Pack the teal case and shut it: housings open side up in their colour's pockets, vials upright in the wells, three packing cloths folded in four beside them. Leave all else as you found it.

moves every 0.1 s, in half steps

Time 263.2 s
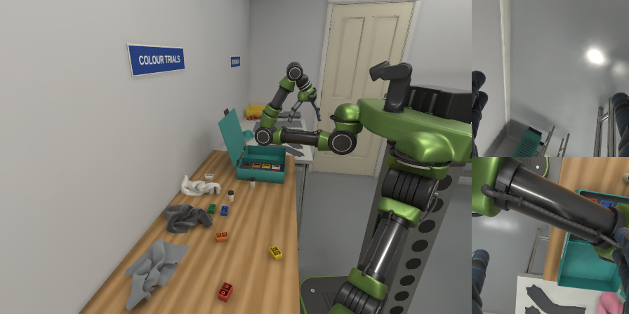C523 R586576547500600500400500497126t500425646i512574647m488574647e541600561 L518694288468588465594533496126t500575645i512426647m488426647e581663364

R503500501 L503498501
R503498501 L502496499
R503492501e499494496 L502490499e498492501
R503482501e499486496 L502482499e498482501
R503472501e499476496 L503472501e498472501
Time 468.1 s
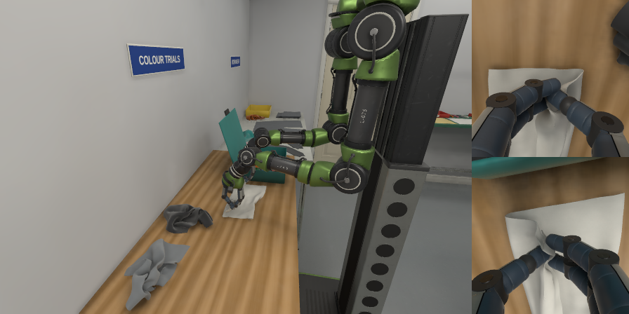C523 R513647525500600500596500471000t500491645i512504647m488503647e617585522 L496647466500600500403500523000t500505645i512502645m488493648e586585414

R541518491 L541520491
R543518490 L541518491500502500500
R541516491 L539518492
R537514492 L535516491500502500500
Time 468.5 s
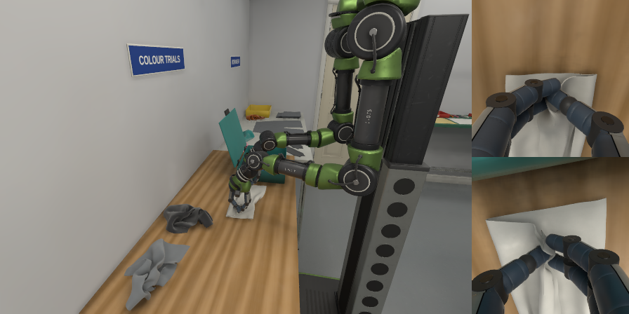C523 R520650523500600500596500471000t500491645i512504647m488503647e624584523 L503650464500600500403500524000t500505645i512502645m488493648e591585410

R529510493 L525512494500502500500
L516506497
L508502499
R502500499
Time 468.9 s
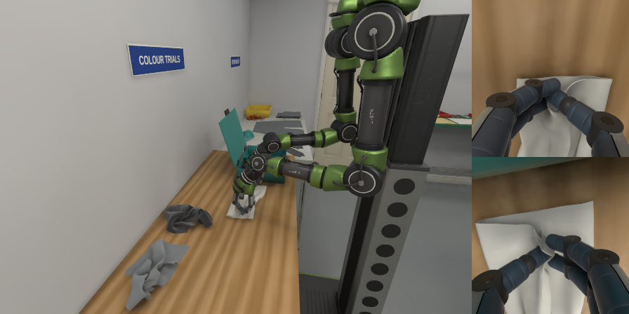C523 R524652522500600500596500471000t500491645i512504647m488503647e627584523 L507652463500600500403500525000t500505645i512502645m488493648e593585408

hold
hold
hold
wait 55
R506500505 L505498496
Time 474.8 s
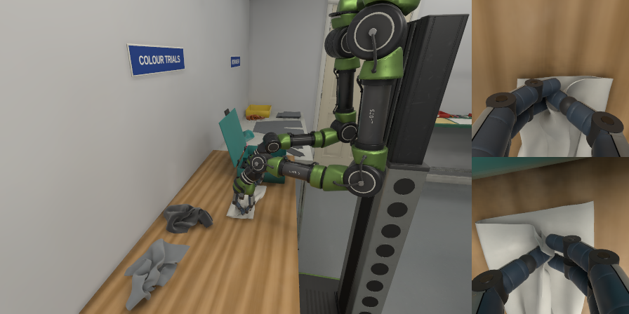C523 R524652522500600500596500471000t500491645i512504647m488503647e627584523 L507652463500600500403500525000t500505645i512502645m488493648e593585408

R509500510 L509498495
R516498516 L515500493
R516498518 L517500495
R515500514 L517500495
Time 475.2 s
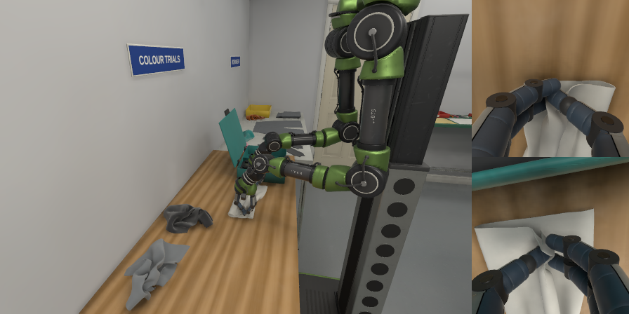C523 R526652525500600500596500471000t500491645i512504647m488503647e628584523 L509652462500600500403500525000t500505645i512502645m488493648e595585407

R509504510 L511502496
R504510505 L506510498
R503518501 L504518499
R500520500 L502522499
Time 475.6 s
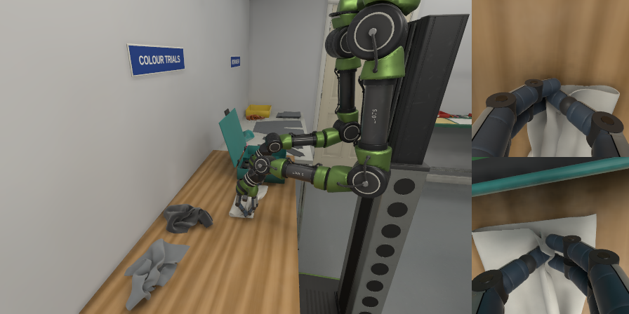C523 R527654526500600500596500471000t500491644i512504647m488503647e629583522 L510654462500600500403500525000t500505645i512502645m488493648e596584407

R502520499 L502520499
hold
R502506499
hold
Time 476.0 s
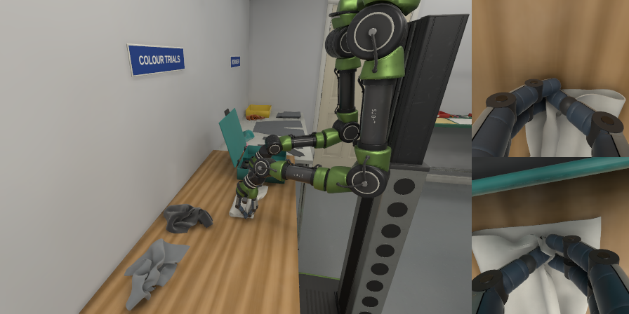C523 R527656526500600500596500471000t500491644i512504647m488503647e629583522 L510656462500600500403500525000t500505645i512502645m488493648e595584407

L501502497
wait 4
R504500499t500515492i500488493m500488493 L504502499t500484490i500508495m500517492
R508500498t500500498i500503498m500504498 L508502498t500501497i500492500m500501497
R510502499t500485501i500519500m500520500 L510502497t500518500i500481501m500484499
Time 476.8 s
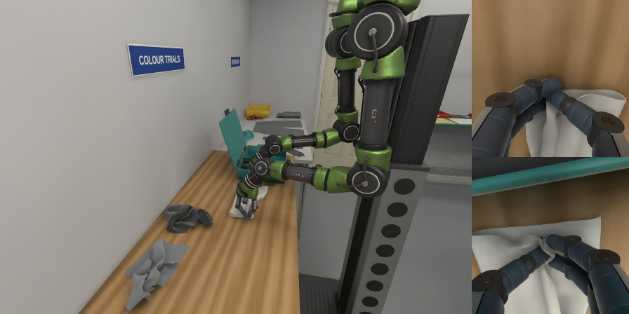C523 R527656525500600500596500471000t500491644i512505646m488504646e629583522 L510657462500600500403500525000t500505645i512501645m488493647e595584407

R510500499t500480501i500522500m500522500 L511500496t500522501i500476502m500479500
R510500499t500479502i500523501m500523501 L510498497t500525502i500476502m500476500
R510498497t500489501i500513500m500512500 L510498499t500513501i500484501m500480500
R510498497i500505500 L510500499t500505500m500486499
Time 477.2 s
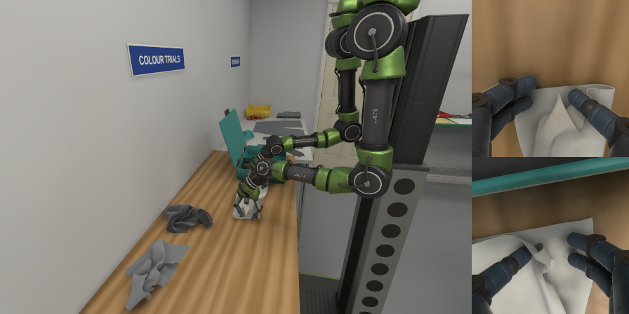C523 R529657525500600500596500471039t500471645i512527647m488527646e630583522 L512657462500600500403500525038t500529646i512476647m488472646e597584406

R510498497m500501500 L510500499m500491499
R510498497 L510500497
R510500497t500501500 L510498497t500499500i500501500m500496500
R510500497 L510498497t500495499i500504499m500503501
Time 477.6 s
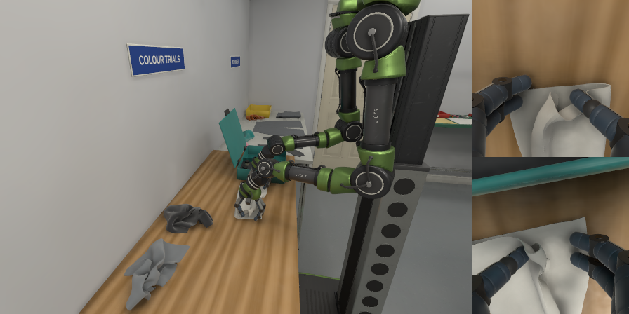C523 R530657525500600500596500471041t500470646i512528647m488528646e632583523 L513657461500600500403500525044t500529646i512472647m488464645e597584405

R510500499 L510498499t500491497i500507498m500508500
R510498499 L510500499t500488496i500510497m500512499
R510498499 L510500499t500491498i500507499
L508500498t500497500i500503500m500505500
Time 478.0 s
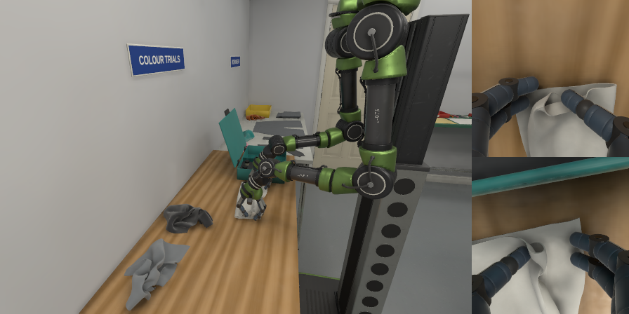C523 R532657525500600500596500471040t500471646i512528647m488528646e633583523 L515657461500600500403500525024t500518642i512481644m488473645e598584404

Lm500501501
Lt500502502i500500501m500500501
hold
Lt500502501i500500501m500499500
Lt500501501
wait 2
R502488499 L502488499
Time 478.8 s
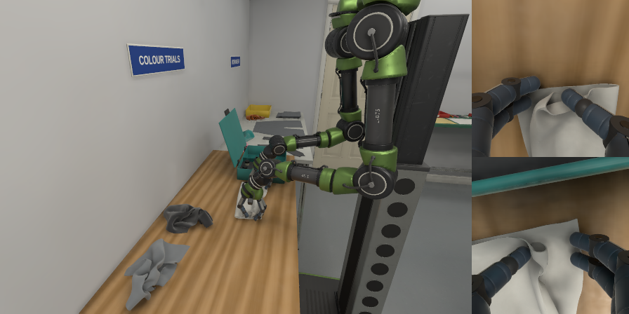C523 R532657525500600500596500471040t500471646i512528647m488528646e633582523 L515657461500600500403500525026t500520645i512481646m488473646e599584404

R502474499 L502472499
R500454500 L499454498
R499440503 L496440495t500506501i500494501m500501501
R496430508 L494430494t500509501i500491501m500499501
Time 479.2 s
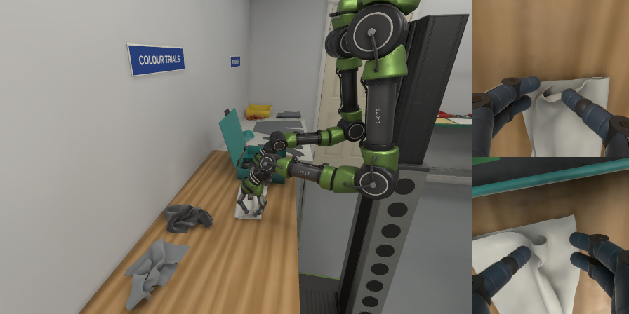C523 R532650525500600500596500471040t500471646i512528647m488528646e634582523 L515650461500600500403500525027t500521645i512480646m488473646e599584403

R497428509 L491428492t500508500
R495428510 L491428492i500495500
R494430508 L491430490
R494440508 L491440492
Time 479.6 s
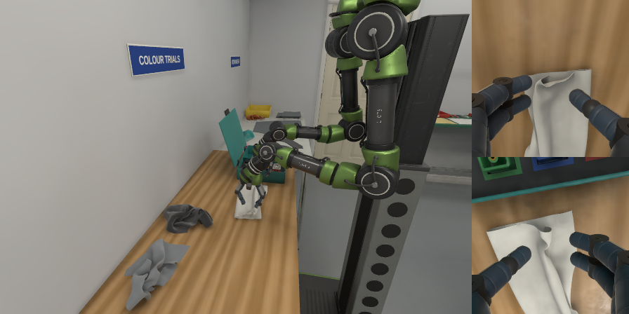C523 R531638526500600500596500471040t500471646i512528647m488528646e634582522 L513638459500600500403500525039t500529645i512473647m488473647e600584404

R497454505 L494452494
R499472504 L496472495
hold
L502496499
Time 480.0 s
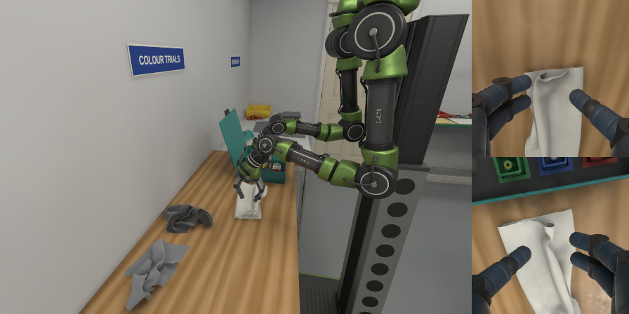C523 R530632527500600500596500471040t500471646i512528647m488528646e633582522 L512632458500600500403500525039t500529645i512472647m488473647e600584404

R502498499
hold
hold
R500502494500508500500t500495500i500505500m500505500 L492498482500494500500
R496504487500516500500 L480494462500486500500
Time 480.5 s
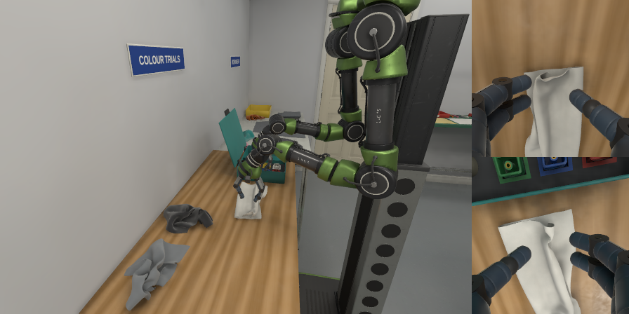C523 R530632527500600500596500471041t500471646i512529647m488529646e633582522 L512632458500600500403500525039t500529645i512472647m488473647e600584404

R491508478500528500500 L463492436500474500500
R489508472500536500500 L451488419498466501500
R486510469500542500500 L443488407498460501500
R483510468500542500500 L439488402498460501500
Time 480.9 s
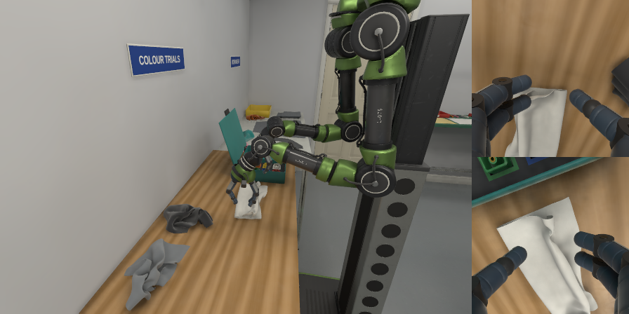C523 R528634523500600500588500453049t500466646i512533647m488533646e630583524 L504630446500600500400500507039t500529645i512472647m488473647e599584408

R483512468500542500500 L439488402498460501500
R485510465500542500500 L439486400498460501500
R485510467500544500500 L441486401498458501500
R487510466500544500500 L441486399498458501500
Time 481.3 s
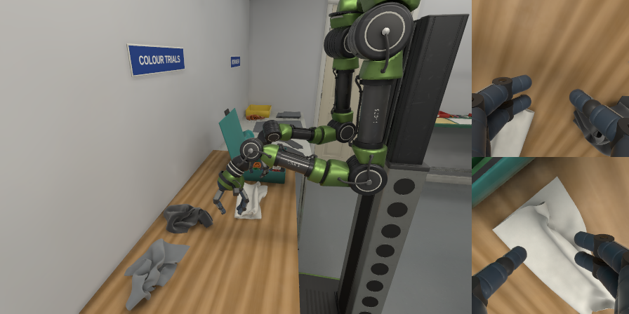C523 R525636517500600500574500432049t500466646i512533647m488533646e622584525 L493628429500600500401501483039t500529645i512472647m488473647e594585412

R485510467500544500500 L441486401498458501500
R487510466500542500500 L442486403498460501500
R485510467500542500500 L450488417498466501500
R485510467500542500500 L463490436498474501500
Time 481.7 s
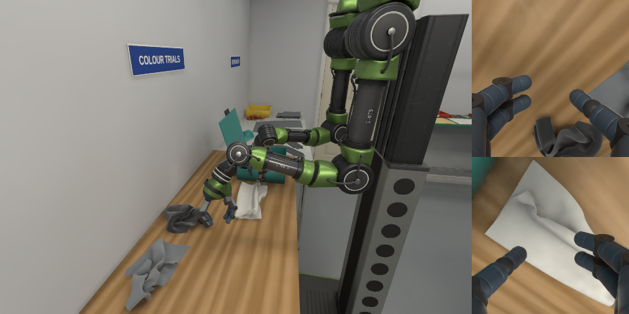C523 R522638512500600500554500416049t500466646i512533647m488533646e614585523 L483626412501600500408501460039t500529645i512472647m488473647e584585414

R485512467500544500500 L480494462498484501500
R487510466500544500500
R487510466500542500500 L501498496
R488510468500542500500
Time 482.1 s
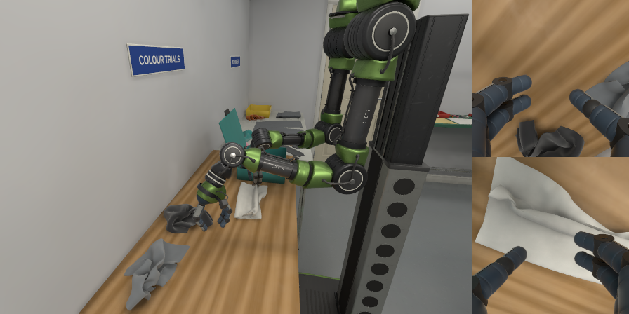C523 R520640507499600500533501406049t500466646i512533647m488533646e606585520 L480626408501600500411500454039t500529645i512472647m488473647e581585414

R486512469497542499500
R486510469497544499500
R485510467500544500500
R485510467500542500500
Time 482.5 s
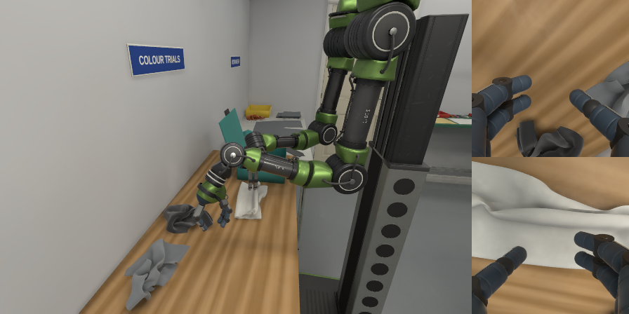C523 R517642500500600500505500400049t500466646i512533647m488533646e598584516 L480626408500600500411500454039t500529645i512472647m488473647e581585414

R489508472500536500500
R491506480500528500500
hold
hold
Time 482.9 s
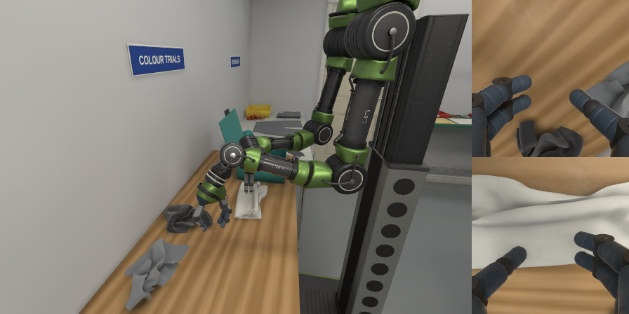C523 R515643496500600501487500401049t500466646i512533647m488533646e592583514 L480626408500600500411500454039t500529645i512472647m488473647e581585414

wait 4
L503498501
hold
hold
R502506499
R503514501
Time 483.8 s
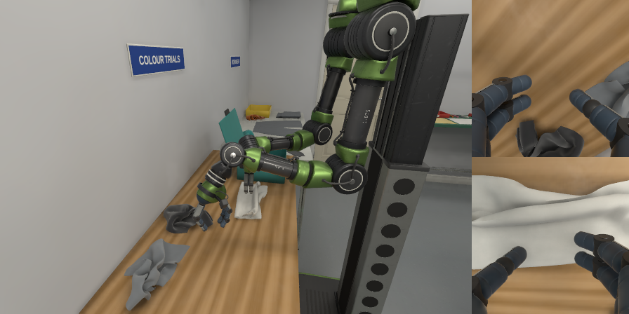C523 R515643496500600500487500401049t500466646i512533647m488533646e592583514 L480626408500600500411500454039t500529645i512472647m488473647e581585414

R503526501 L503498501
R501534502497500499500
R503538501
R501540502
